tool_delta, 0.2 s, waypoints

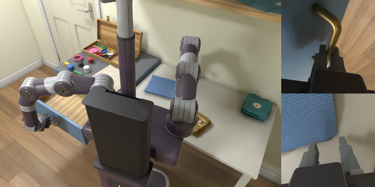R 288 902 1118, 7 99 16, 38 -17 91, 38. L -591 1058 874, -5 71 71, -44 62 -65, 10. Base. Camera 1751, 0 68 73, 100 0 0

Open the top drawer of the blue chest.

R501500500 L494508496500498503491 B500500500
